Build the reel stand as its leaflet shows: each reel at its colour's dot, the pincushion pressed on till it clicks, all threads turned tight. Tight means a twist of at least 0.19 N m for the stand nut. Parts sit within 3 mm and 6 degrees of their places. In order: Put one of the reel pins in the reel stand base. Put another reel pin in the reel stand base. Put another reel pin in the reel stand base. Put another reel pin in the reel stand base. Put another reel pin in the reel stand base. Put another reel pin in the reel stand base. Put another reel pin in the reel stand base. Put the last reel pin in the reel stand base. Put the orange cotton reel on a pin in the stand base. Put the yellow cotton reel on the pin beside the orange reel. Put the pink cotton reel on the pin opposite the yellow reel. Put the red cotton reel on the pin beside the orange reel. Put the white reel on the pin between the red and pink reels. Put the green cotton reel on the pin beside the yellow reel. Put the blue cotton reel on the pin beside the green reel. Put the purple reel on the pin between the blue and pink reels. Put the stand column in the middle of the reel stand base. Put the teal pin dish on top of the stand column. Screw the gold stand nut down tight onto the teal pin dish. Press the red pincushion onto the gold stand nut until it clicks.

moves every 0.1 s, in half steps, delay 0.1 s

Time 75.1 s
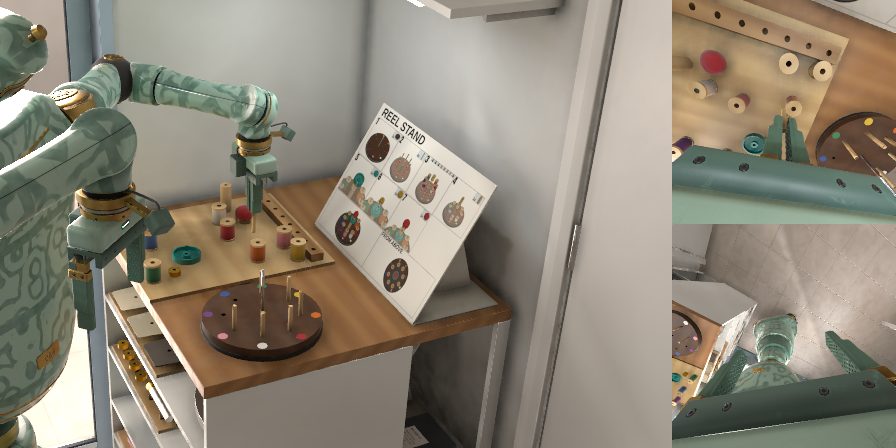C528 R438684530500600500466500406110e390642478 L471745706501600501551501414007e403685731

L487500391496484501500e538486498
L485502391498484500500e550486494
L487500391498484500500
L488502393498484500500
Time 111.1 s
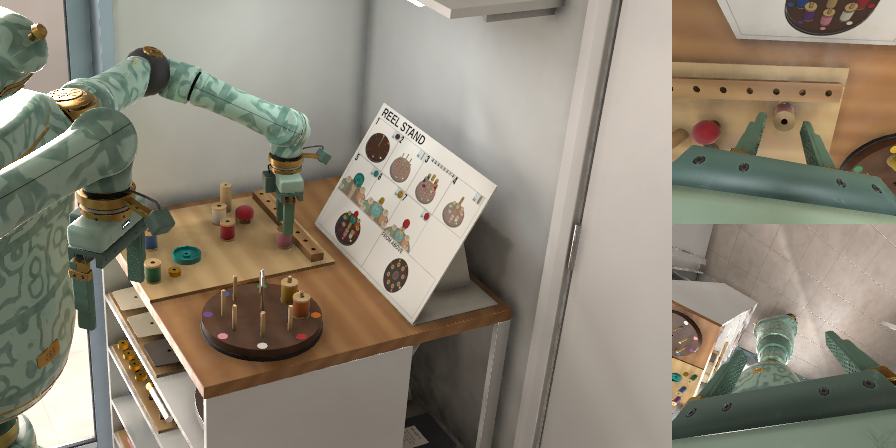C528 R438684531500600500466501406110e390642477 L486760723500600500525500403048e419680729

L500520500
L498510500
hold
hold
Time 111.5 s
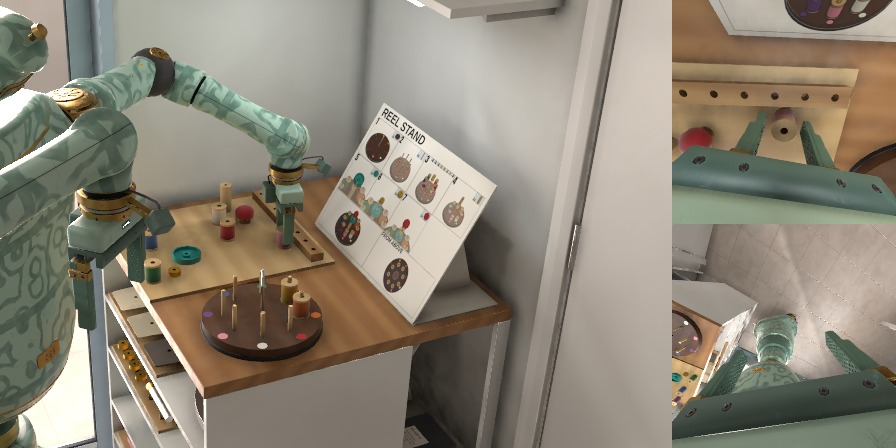C528 R438684531500600500466501406110e390642477 L486765723500600500525500403048e421680728

L500498500500500500460
L500500500500500500460
L500500500500500500463
hold
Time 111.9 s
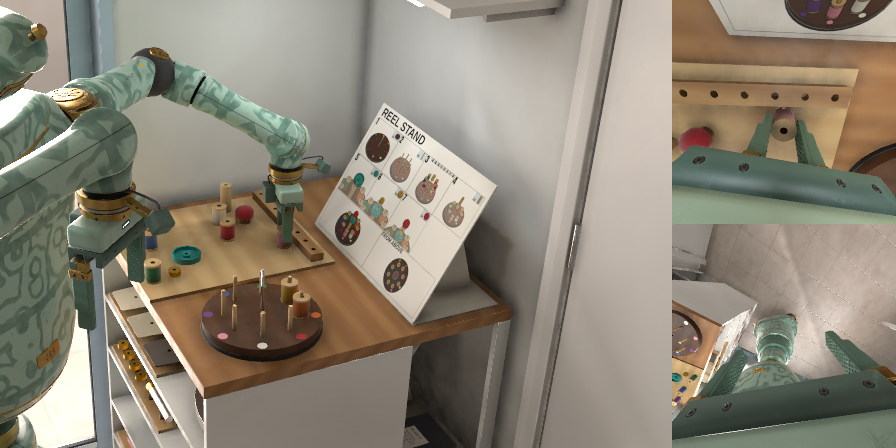C528 R438684530500600500466501406110e390642477 L486765723500600500525500403031e421680728

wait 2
L498482498
L497462494
L493446479
L489440457
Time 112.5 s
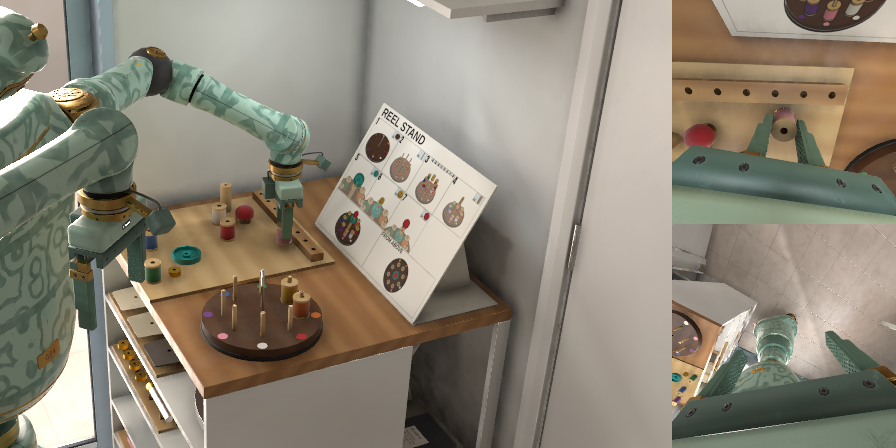C528 R438684531500600500466501406110e390642477 L486761723500600500526500403031e419680729

L483452430
L478468408e494502499
L476476396e504504497
L476478392498500500500
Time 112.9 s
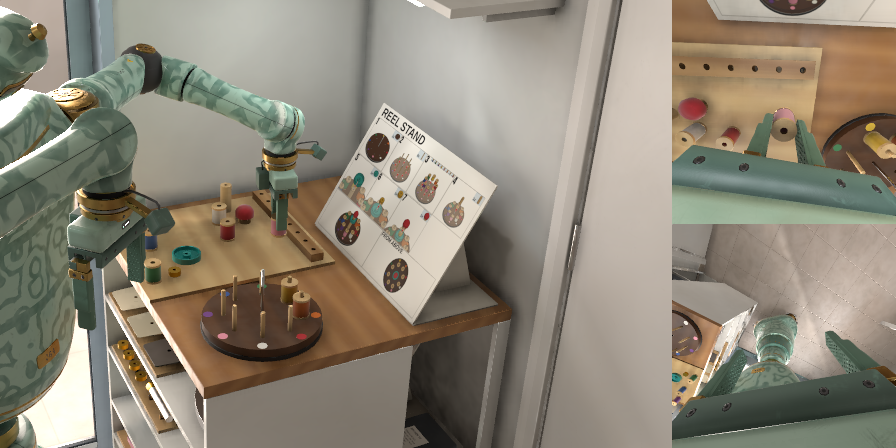C528 R438684531500600500466500406110e390642478 L483751709501600501525501403031e416679730

L473480391
L472482393
L473480391
L475480390
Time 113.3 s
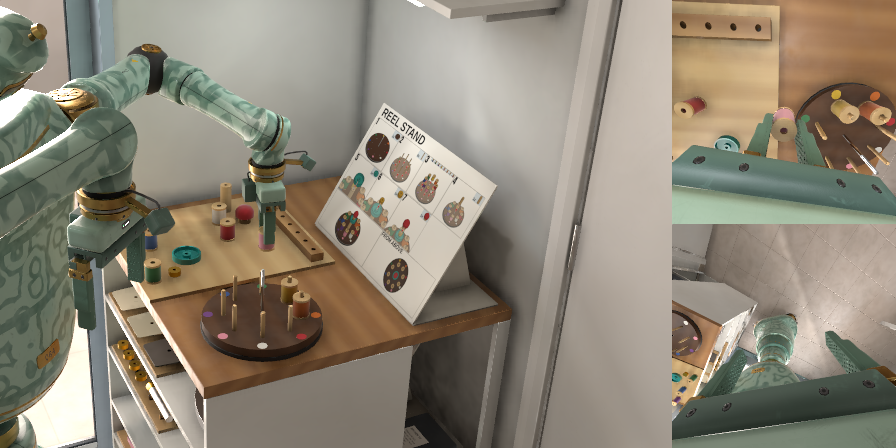C528 R438684531500600500466500406110e390642478 L478747687501600501526501403031e420679728

L473478389
L473478391
L473480391
L474482393e582490451
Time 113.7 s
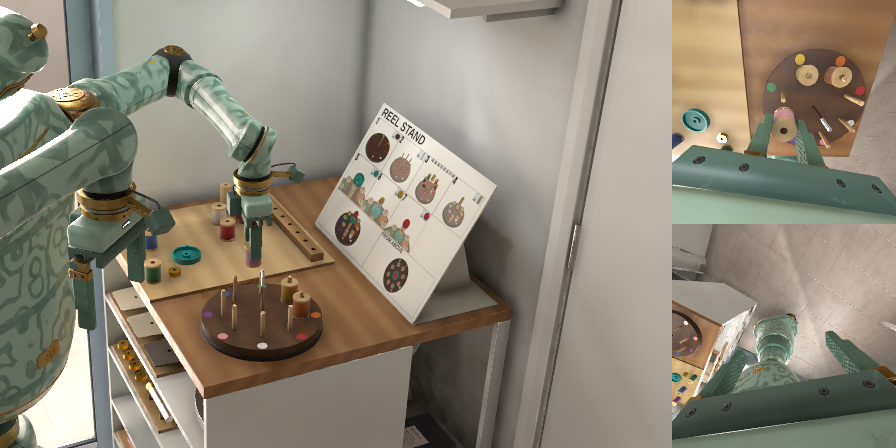C528 R438684531500600500466500406110e390642478 L473742664501600501526501403031e433677724

L475492401e580484443
L479504412
L485520440
L491530465
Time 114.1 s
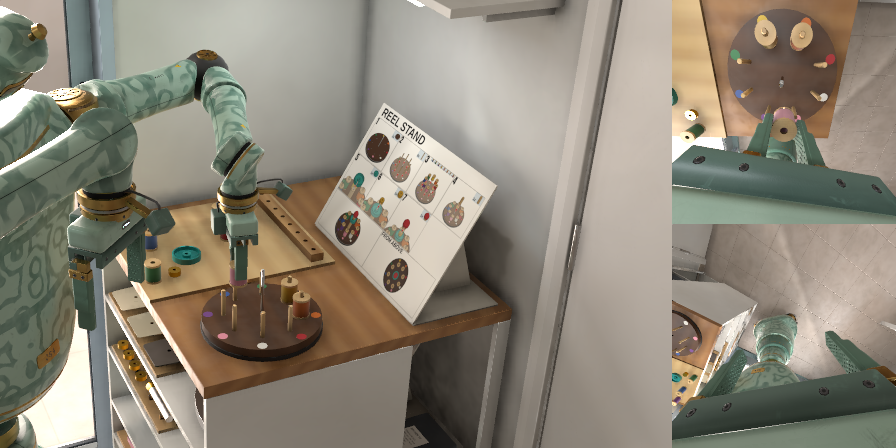C528 R438684530500600500466500406110e390642478 L468741644501600501525501403031e450675712

L496524488
L499514496498500500500
hold
hold
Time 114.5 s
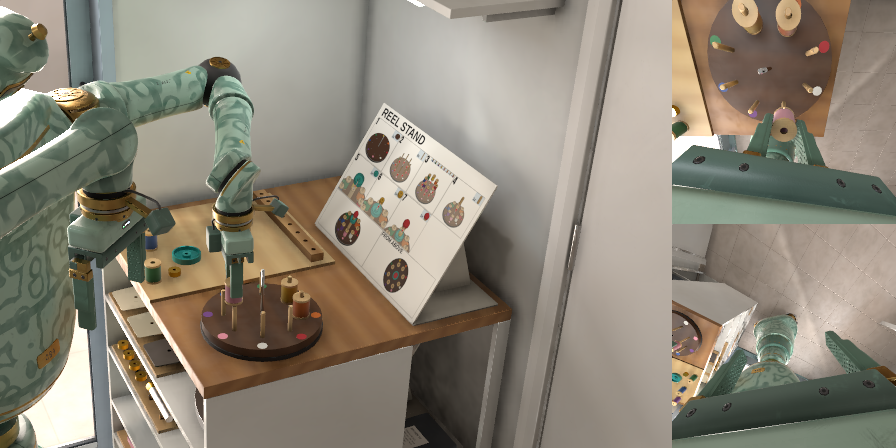C528 R438684531500600500466500406110e390642478 L467746639500600500525500403031e454676708

hold
L498500502
hold
hold
hold
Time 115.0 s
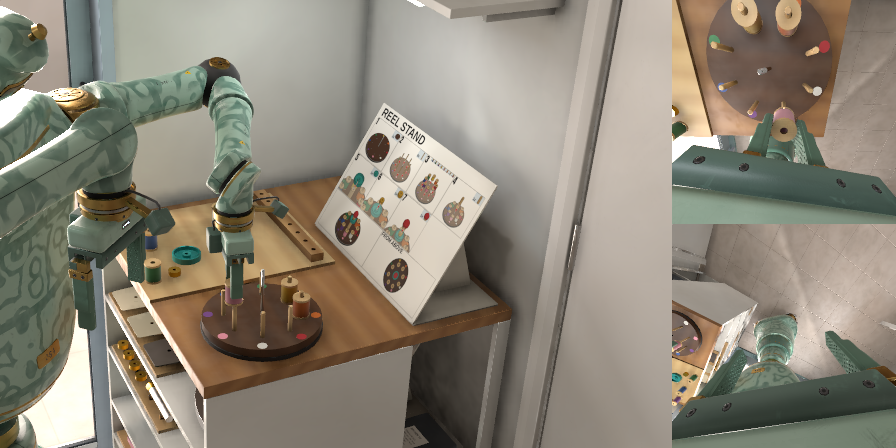C528 R438684530500600500466501406110e390642477 L467746639500600500525500403031e454677709

L500502502
L500506502
L500508502
L500508502
L500510500
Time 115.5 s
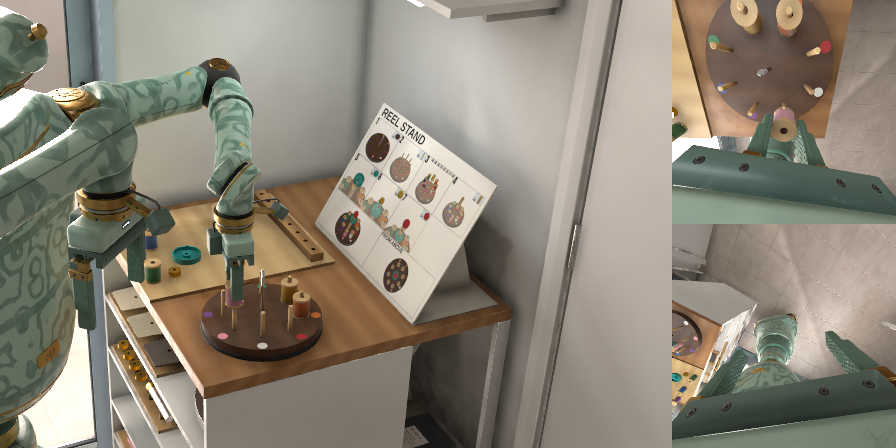C528 R438684530500600500466501406110e390642477 L467747640500600500525500403031e454677709

L498510500
L498506500
hold
hold
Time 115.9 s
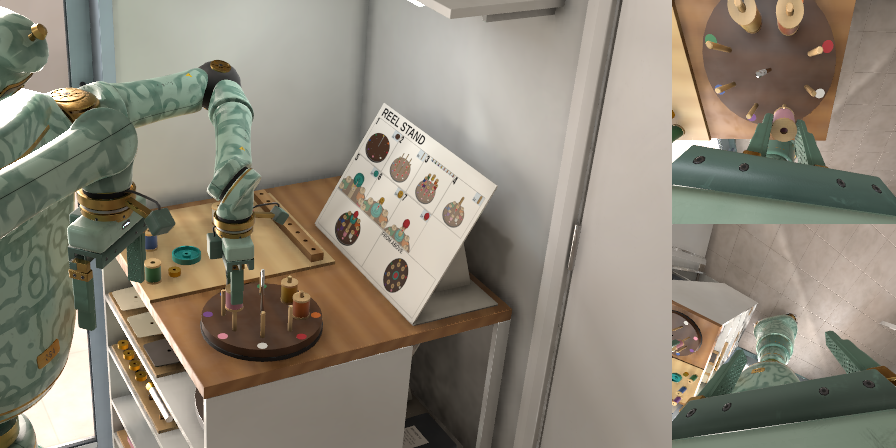C528 R438684530500600500466501406110e390642477 L467749640500600500525500403031e454678709

L500516500
L500532500
L500544500
L500548500
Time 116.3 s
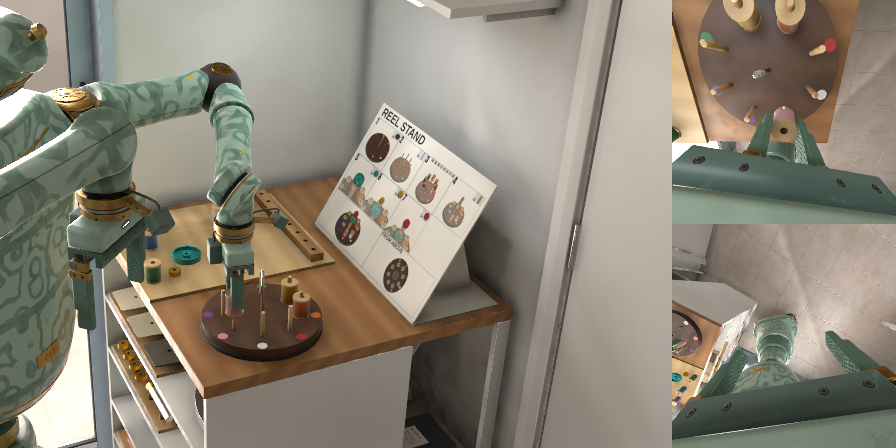C528 R438684530500600500466501406110e390642477 L467754640500600500525500403031e455680708

L500540500
L500524500
L498510500
L498502500500500500510
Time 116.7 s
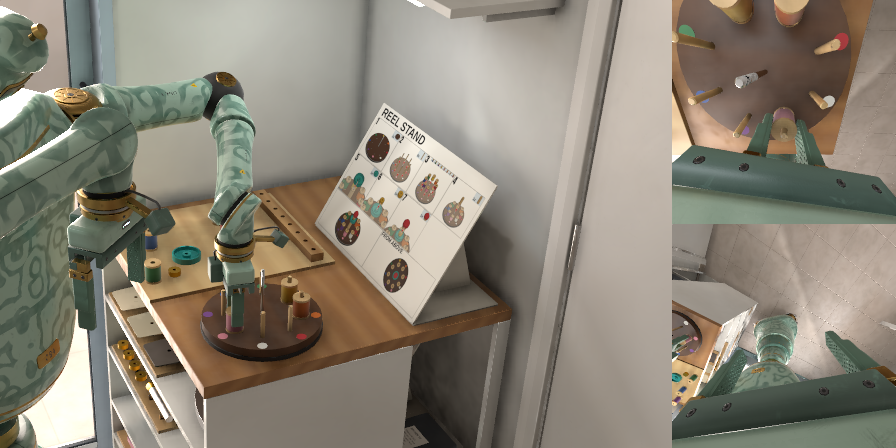C528 R438684530500600500466501406110e390642477 L467761640500600500525500403031e455683707

L498502502500500500509
hold
hold
hold
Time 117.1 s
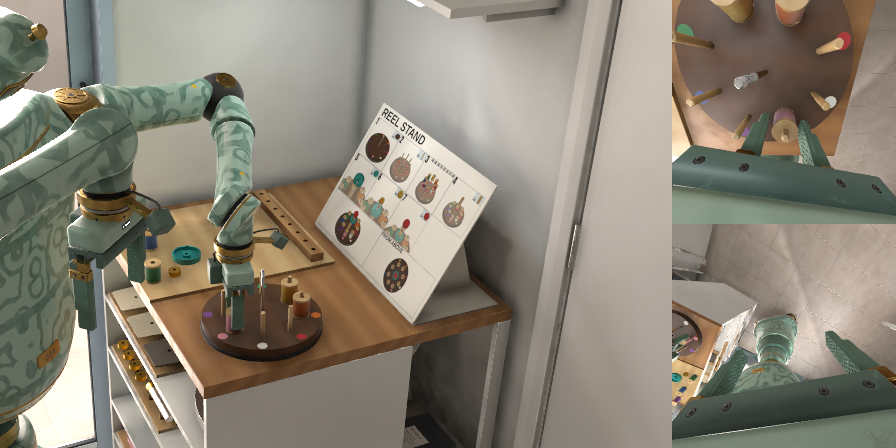C528 R438684530500600501466501406110e390642477 L467761640500600500525500403040e455683707

hold
L500482500
L500462500
L498438500
L498420498
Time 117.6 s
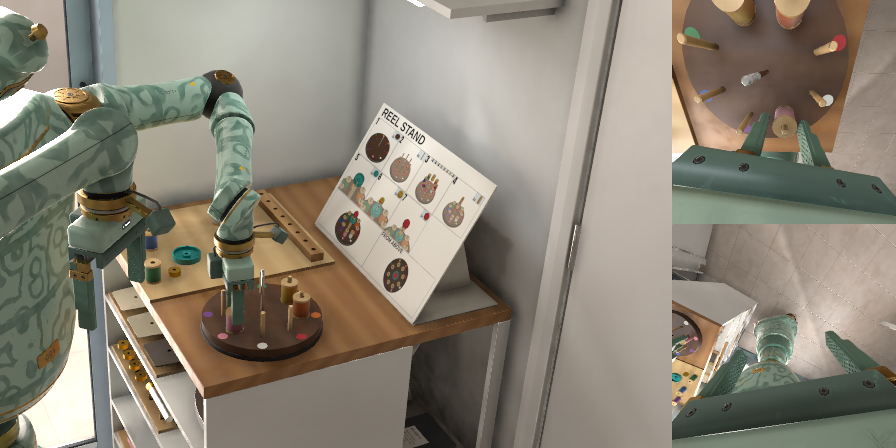C528 R438684530500600500466501406110e390642477 L467757640500600500525500403040e455681708

L498416498
L500426500
L500444500
L500462500
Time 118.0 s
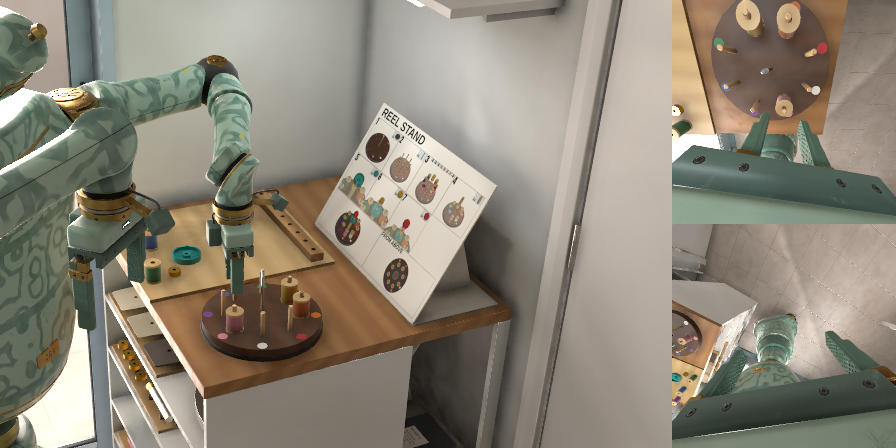C528 R438684530500600501466501406110e390642477 L467740640501600500525500403040e453674710

L498480500
hold
hold
hold
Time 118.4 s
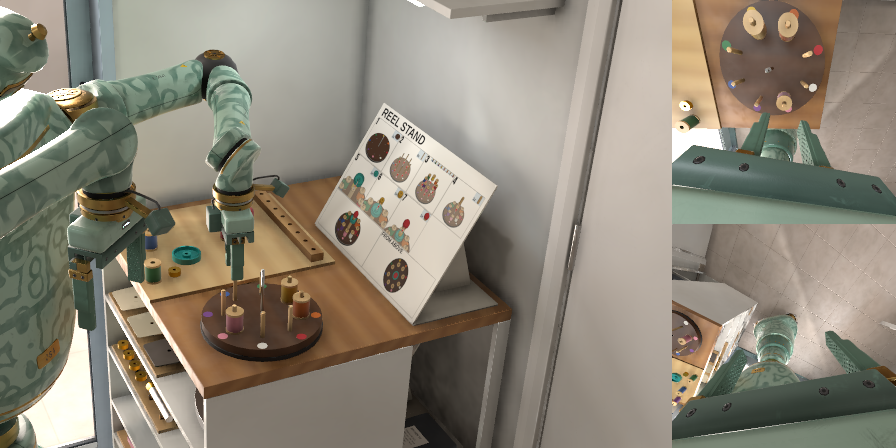C528 R438684530500600500466501406110e390642477 L467736640500600500525500403040e453674710

B501498504
B503493515
B506486531
B510480547
B513475559
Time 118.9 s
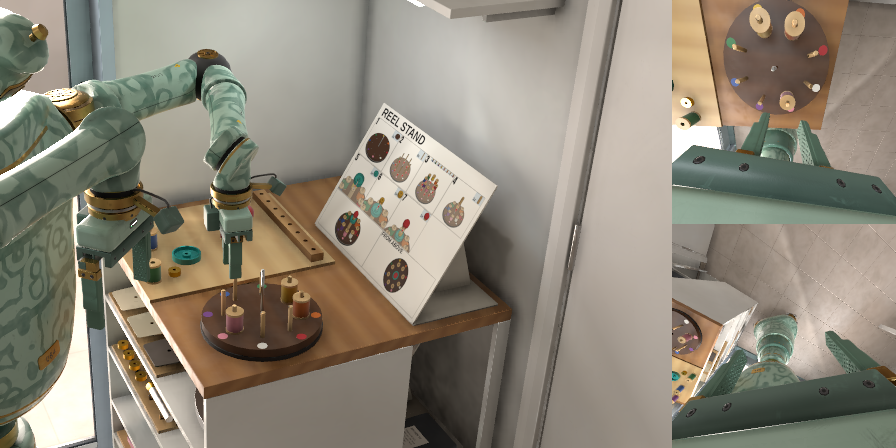C528 R442684531500600500472500404110e401642474 L465736642500600500531500405040e444674711

B515472567
B515470570
B515471568
B513475559
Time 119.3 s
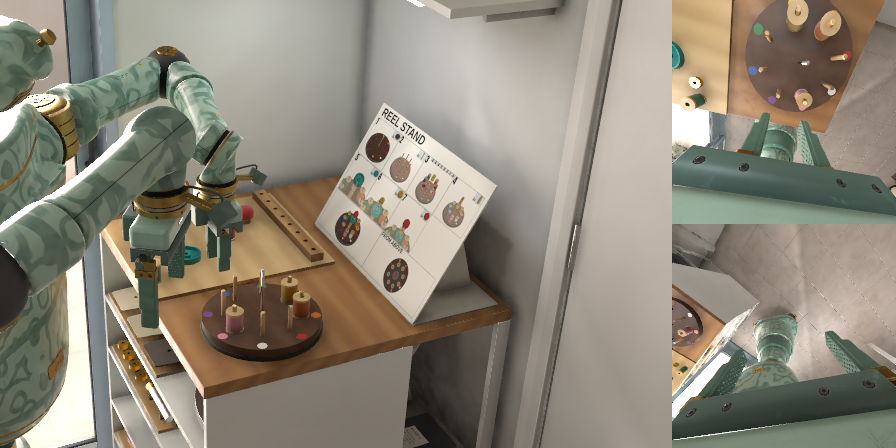C528 R455684534500600500489500401110e421642471 L458736647500600500547500412040e428674712

B510479548
L500500502 B507486533
B504493517
hold
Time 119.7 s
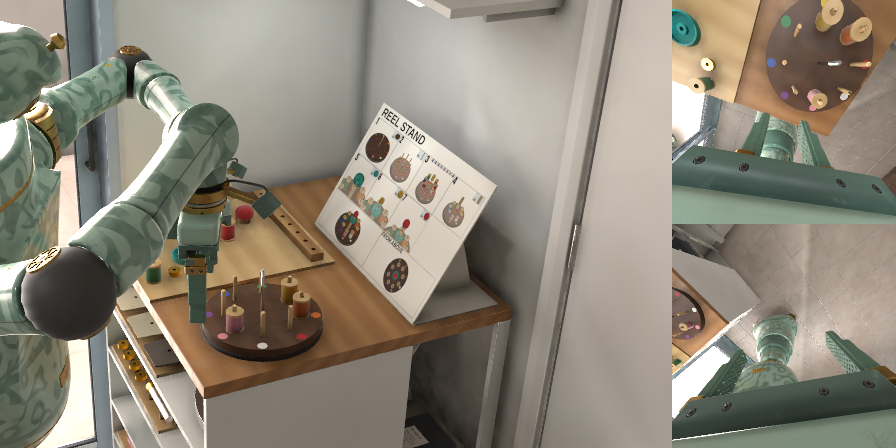C528 R466684538500600501503501400110e440642471 L452736650500600500559500419040e413674710

hold
hold
hold
hold
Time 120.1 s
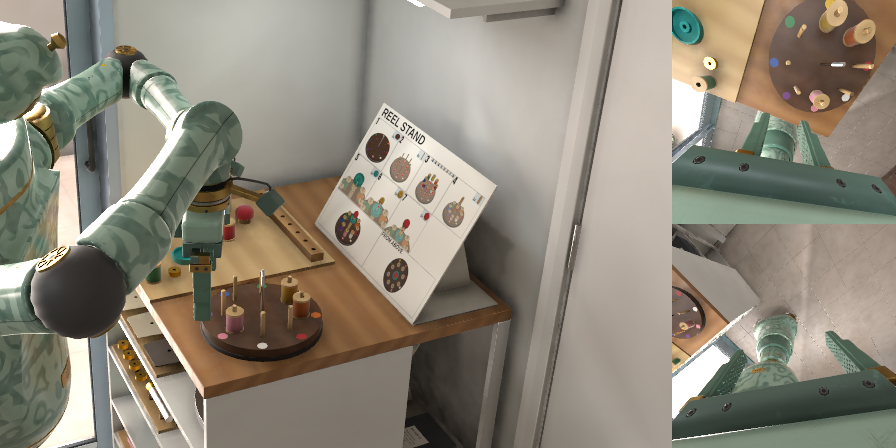C528 R466684538500600501504501400110e442642471 L452736650500600500560500420040e412674710

hold
L500502516500500500508
L501506534
L503512558
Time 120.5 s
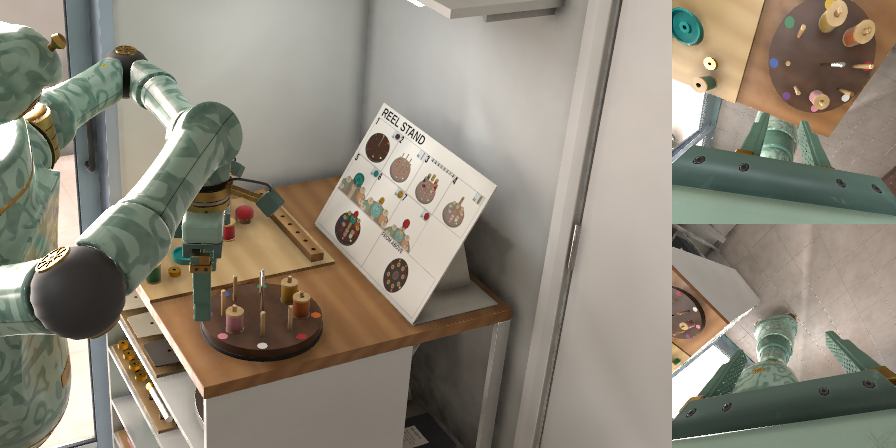C528 R466684538500600501504501400110e441642471 L452736651500600500560500420048e411674710

L504516580
L504518592
L505520598
L507520600
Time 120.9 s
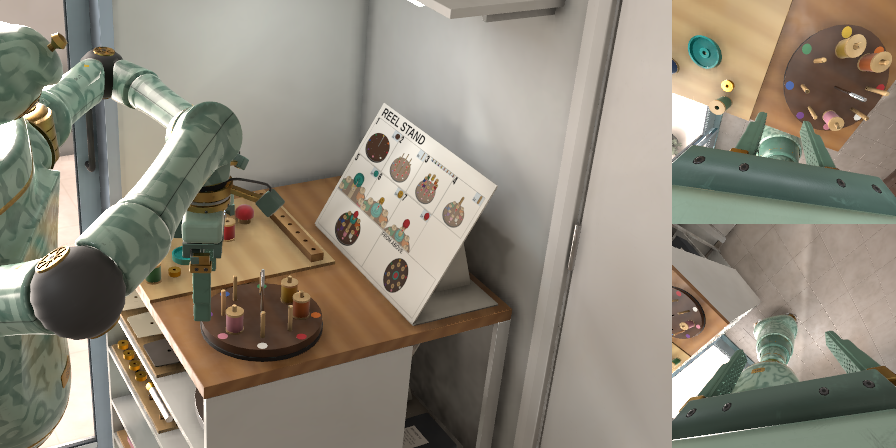C528 R466684538500600501504501400110e441642471 L453740667500600500560500420048e399676714

L507520602
L507520600
L505520600
L505518600
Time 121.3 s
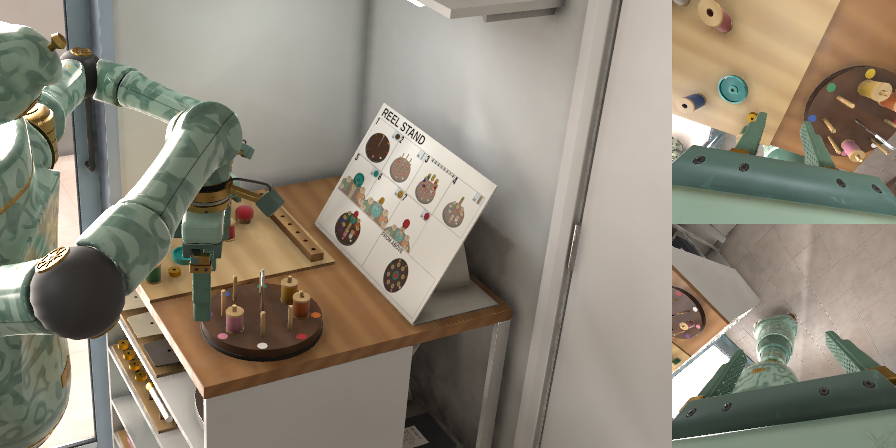C528 R466684538500600501504501400110e441642471 L454744688500600500560500420048e389677715

L507518602
L507520598
L507520596
L506520592
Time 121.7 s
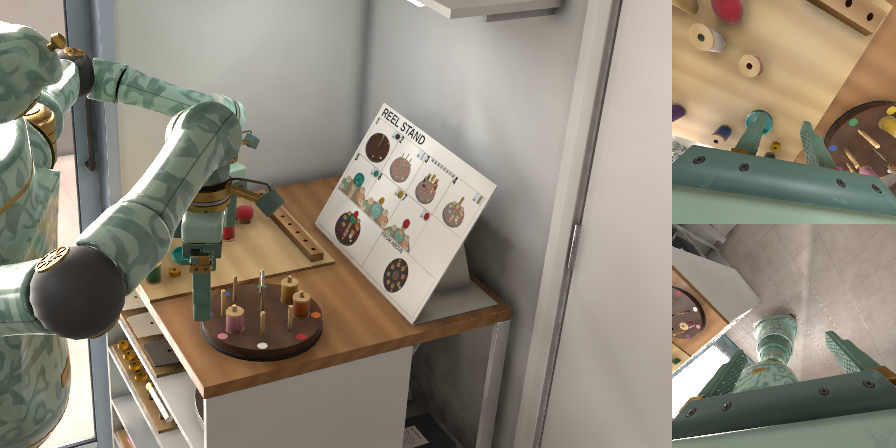C528 R466684538500600501504501400110e441642471 L456749710500600500560500420048e386678715

L507522584
L505524562
L504524540
L503518518
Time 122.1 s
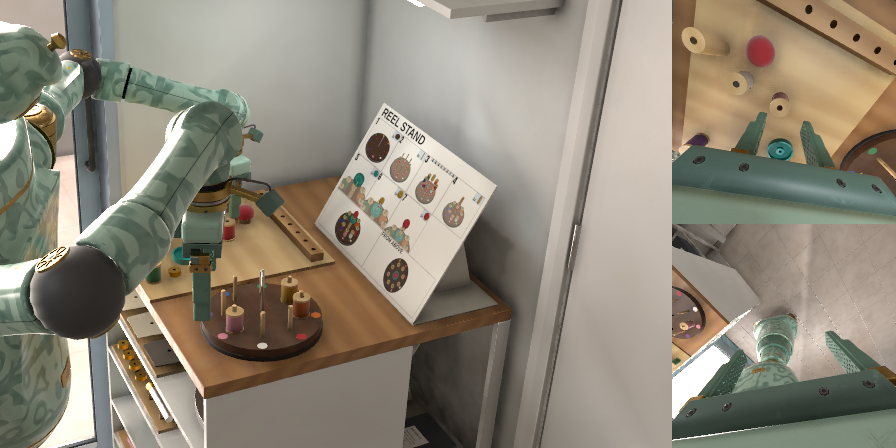C528 R466684538500600501504501400110e441642471 L457754728500600500560500420048e389679715

hold
L500502500
L500502500
hold
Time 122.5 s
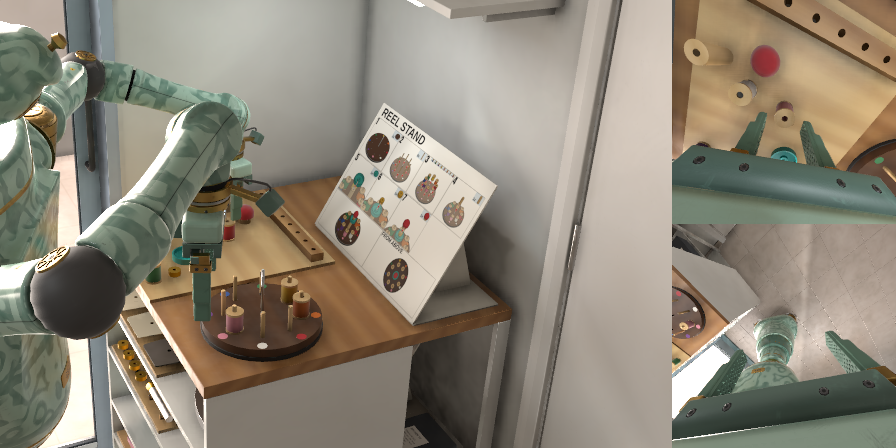C528 R466684538500600501504501400110e441642471 L457756729500600500560500420048e390679715

hold
L500498498
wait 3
L500508498
L499518496
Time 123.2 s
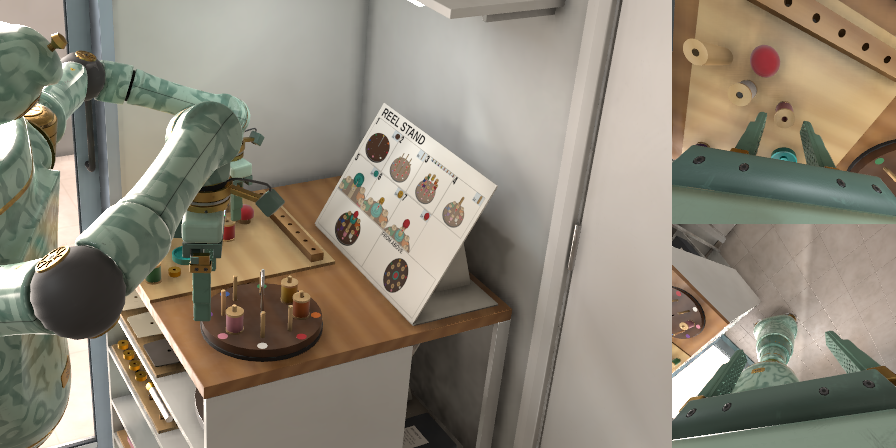C528 R466684538500600501504501400110e441642471 L457756729500600500560500420048e390679715

L499530496
L498534498
L500528500
L500520500
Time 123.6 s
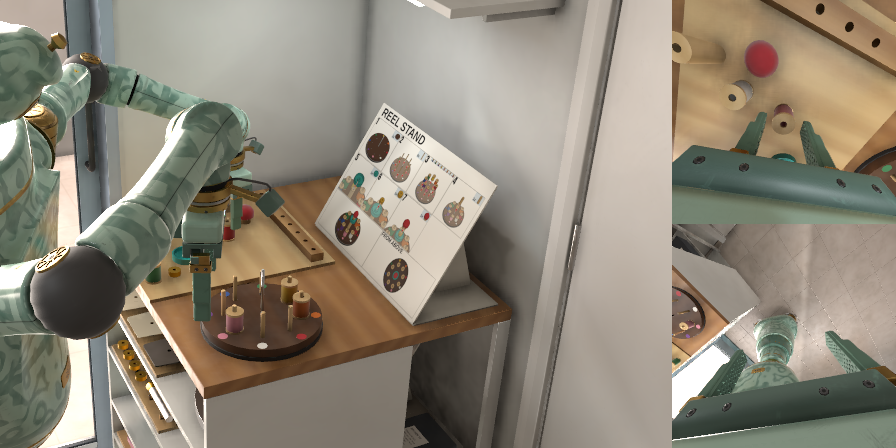C528 R466684538500600501504501400110e441642471 L457763729500600500560500420048e392680715

hold
L498502500
hold
L498500500500500500460
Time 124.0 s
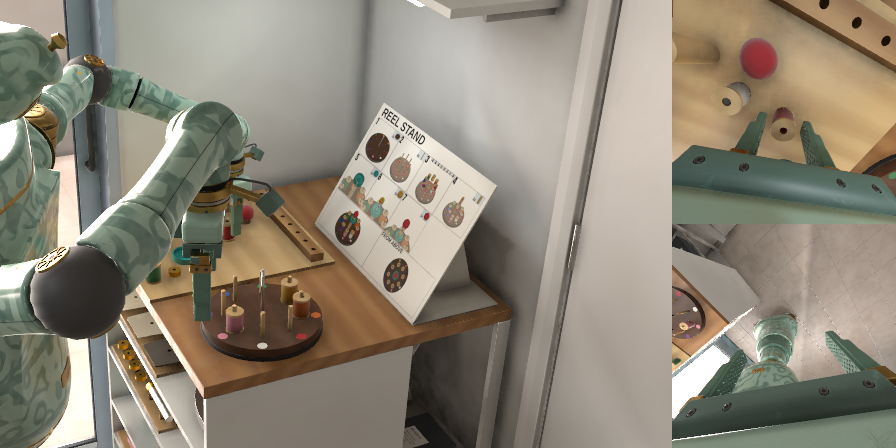C528 R466684538500600501504501400110e441642471 L457765729500600500560500420048e393680715

L500498498500500500460
L500498498500500500460
L500498500500500500490
L498500500500500500490
L498500500500500500490
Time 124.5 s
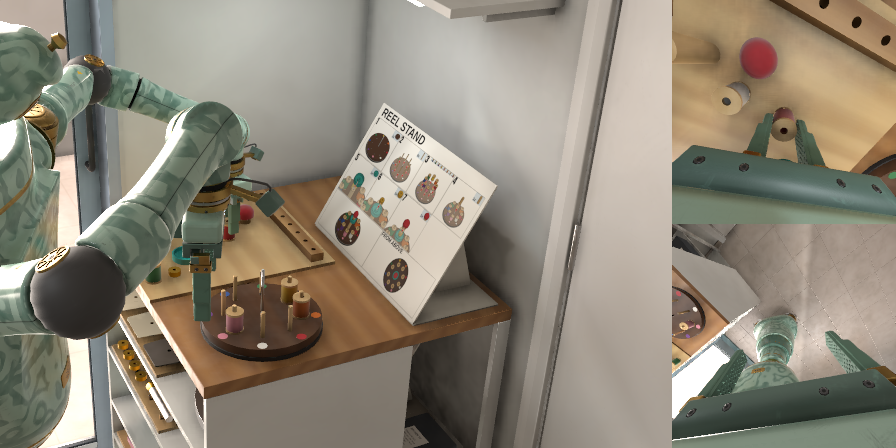C528 R466684538500600501504501400110e441642471 L457765729500600500560500420031e393680715

hold
L500498500
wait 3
L500482498
L501464496
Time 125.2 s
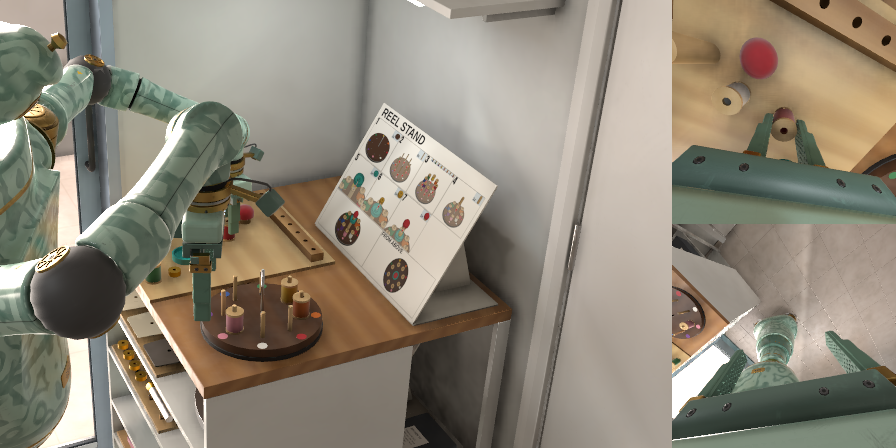C528 R466684538500600501504501400110e441642471 L457765729500600500560500420031e393680715

L505450481
L514444461
L523456438
L532468416
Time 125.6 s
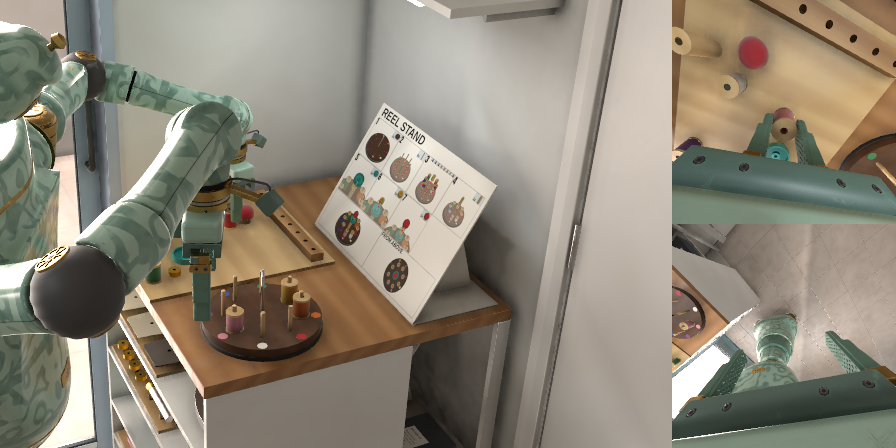C528 R466684538500600501504501400110e441642471 L459754723500600501560500420031e390679715

L538478403
L540482401
L538482401
L537480399
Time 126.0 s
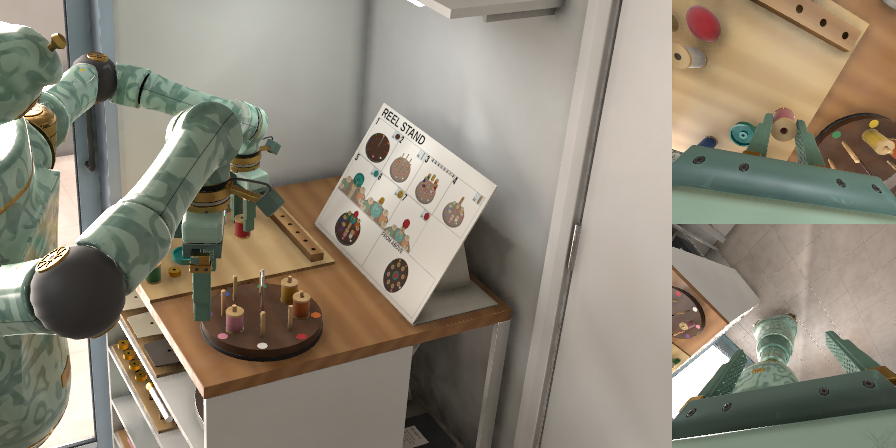C528 R466684538500600500504500400110e441642471 L467750703500600501560501420031e397679714

L537480399e558494485
L538482401e566488480
L538482401e567492476
L538482401
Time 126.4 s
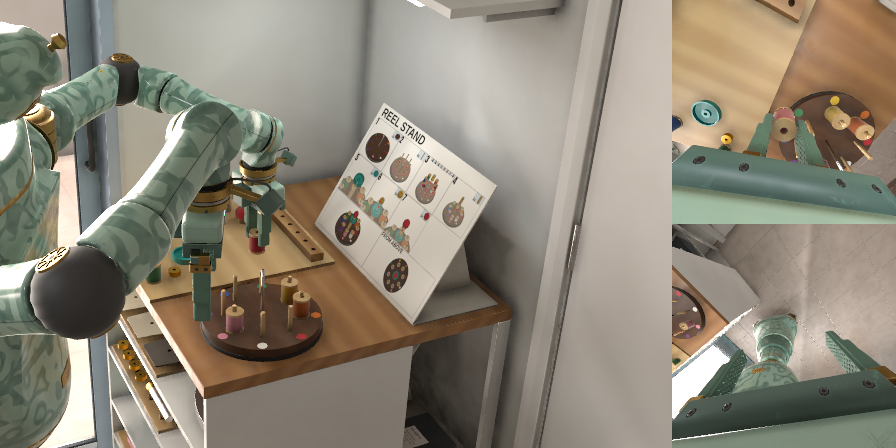C528 R466684538500600500504500400110e441642471 L475746682500600501560501420031e409678711

L538482401
L537480399
L538480401
L538484403
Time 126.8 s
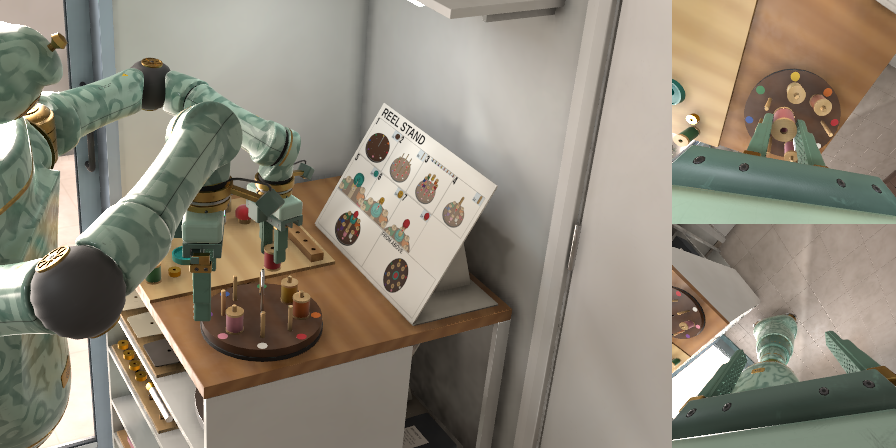C528 R466684538500600500504500400110e441642471 L484742662500600501560501420031e424677704

L533494408
L528504421
L520518446
L512530470
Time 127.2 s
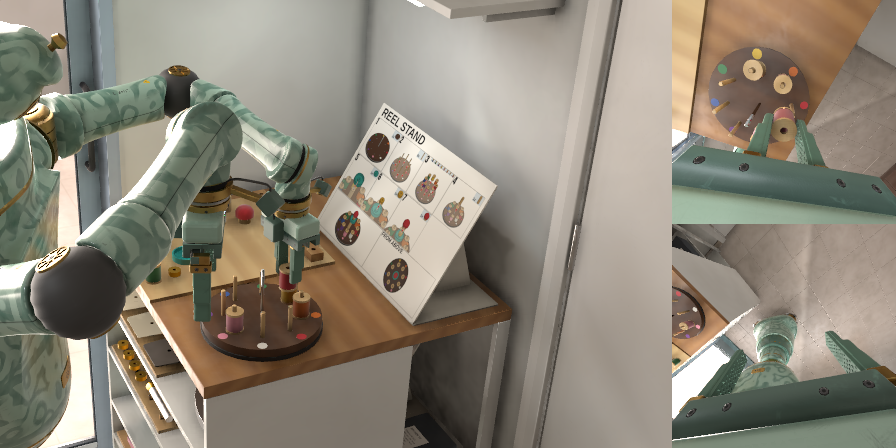C528 R466684538500600501504501400110e441642471 L491743643499600501560501420031e440676691

L504524489
L500510498
L498504500
hold
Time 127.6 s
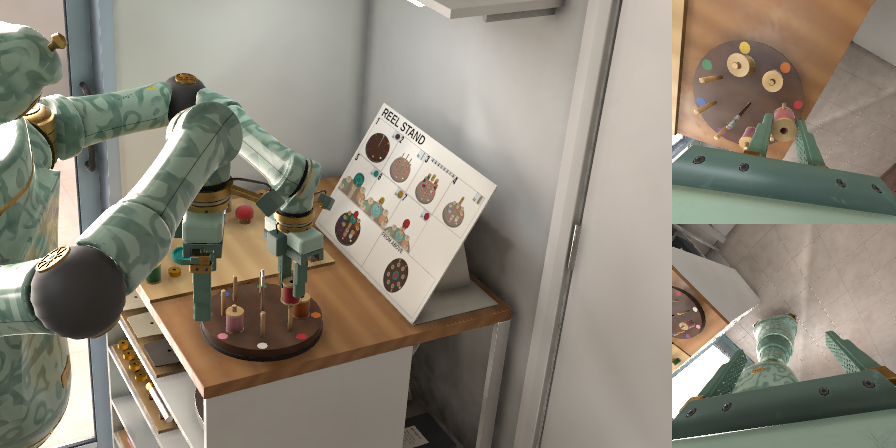C528 R466684538500600501504501400110e441642471 L492746641500600500560500420031e441678690

hold
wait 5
L500502498
L499504496
L500506498
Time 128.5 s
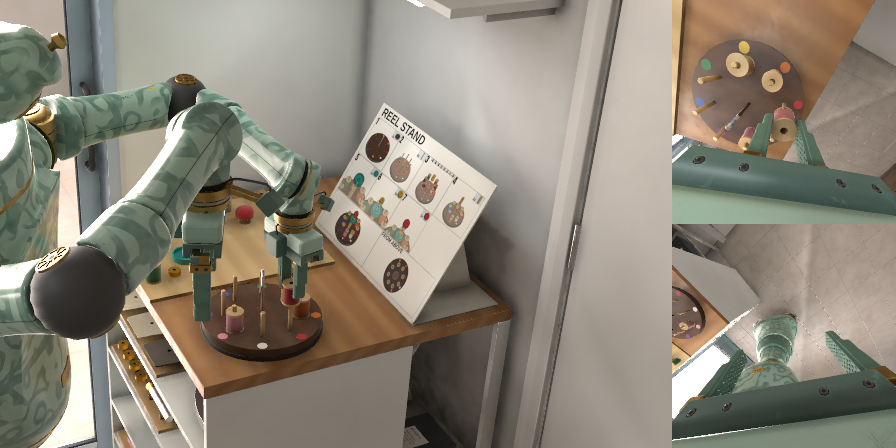C528 R466684538500600501504501400110e441642471 L492747641500600500560500420031e441678690

L500508500
L500510500
L498510500
hold
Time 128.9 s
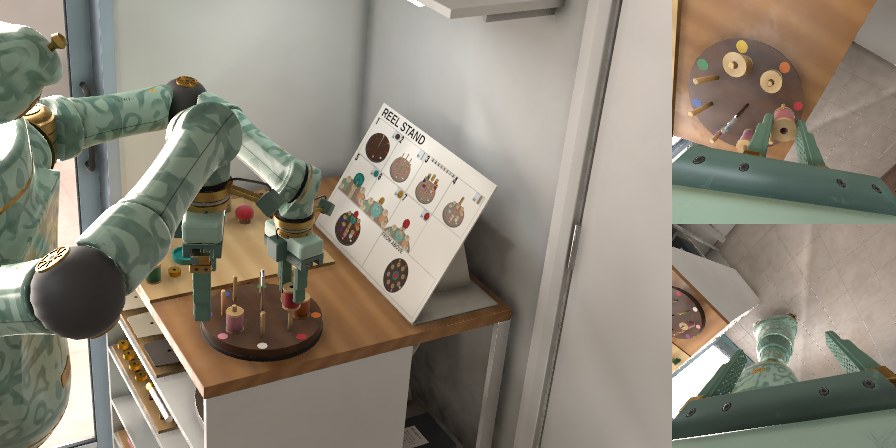C528 R466684538500600501504501400110e441642471 L492749641500600501560500420031e441679690

hold
hold
L500500500
L500502500
L500516498
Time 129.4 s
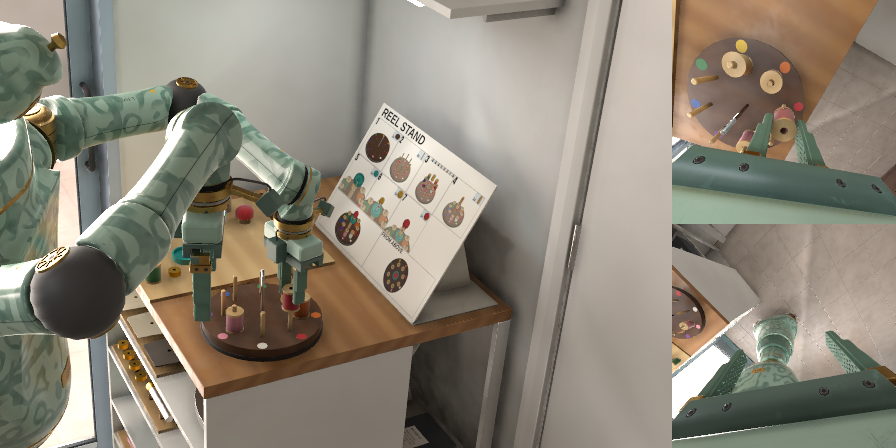C528 R466684538500600501504501400110e441642471 L492749641500600500560500420031e441680690

L500530498
L500544500
L498548500
L498538502
